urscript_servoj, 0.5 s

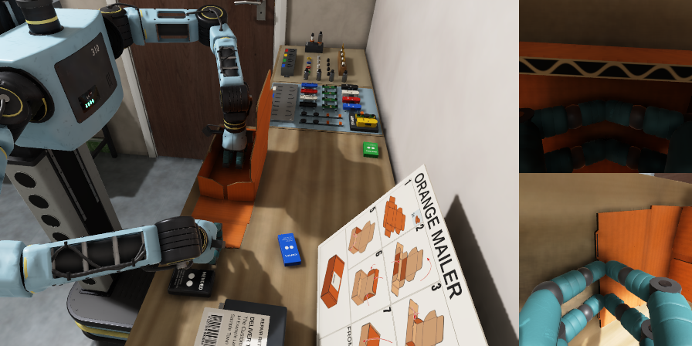R joints 43 71 -57 103 109 -66 -70, 438 -237 17, 2 60 -80, 2 80 60, 0, tips 18 -6 131, 19 7 131, -19 5 131, -19 -8 130. L joints 88 27 -106 98 88 -74 -18, 436 66 -9, -3 0 -100, -1 100 0, 0, tips 19 5 106, 19 -5 106, -19 -4 105, -19 5 105. Torso joints 645. Base. Camera 613 -686 634, -11 74 -66, 99 14 0
servoj([0.7557, 1.2412, -0.9864, 1.7976, 1.8943, -1.1450, -1.2173]) # right
rq_move(255) # right
set_thumb([0.018, -0.006, 0.131]) # right
set_index([0.019, 0.007, 0.131]) # right
set_middle([-0.019, 0.005, 0.131]) # right
set_ring([-0.019, -0.008, 0.130]) # right
servoj([1.5435, 0.4713, -1.8493, 1.7172, 1.5287, -1.2934, -0.3070]) # left
rq_move(255) # left
set_thumb([0.019, 0.005, 0.106]) # left
set_index([0.019, -0.005, 0.106]) # left
set_middle([-0.019, -0.004, 0.105]) # left
set_ring([-0.019, 0.005, 0.105]) # left
set_torso([0.645])
set_base([0.000, 0.000, 0.0000])

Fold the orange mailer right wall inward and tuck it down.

servoj([0.7855, 1.2418, -0.9691, 1.8247, 1.8962, -1.1774, -1.1694]) # right
rq_move(254) # right
set_thumb([0.018, 0.008, 0.122]) # right
set_index([0.019, -0.015, 0.117]) # right
set_middle([-0.019, -0.017, 0.117]) # right
set_ring([-0.019, 0.013, 0.118]) # right
servoj([1.5272, 0.4684, -1.8577, 1.6987, 1.5280, -1.2838, -0.3211]) # left
set_thumb([0.019, -0.006, 0.098]) # left
set_index([0.019, 0.013, 0.091]) # left
set_middle([-0.019, 0.013, 0.092]) # left
set_ring([-0.019, -0.012, 0.092]) # left
set_torso([0.644])
set_base([0.000, 0.000, 0.0001])
